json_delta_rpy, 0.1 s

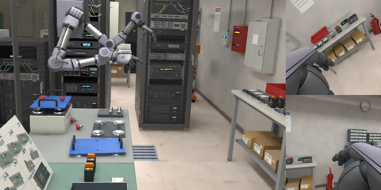R 441 -324 374, 68 31 -67, 70 -55 45, 96, tips 15 -12 123, 26 105 124, 5 106 125, -11 40 66, -27 37 60. L 604 168 506, 0 0 -100, -100 0 0, 96, tips 15 12 123, 26 -105 124, 5 -106 125, -16 -106 122, -40 -102 103. Base. Camera 185 -2383 668, 15 96 -23, 99 -14 4

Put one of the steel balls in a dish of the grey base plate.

{"right": {"position": {"x": -6.7, "y": -1.6, "z": -14.3}, "rotation": {"roll": -2.2, "pitch": 4.9, "yaw": 0.5}}}
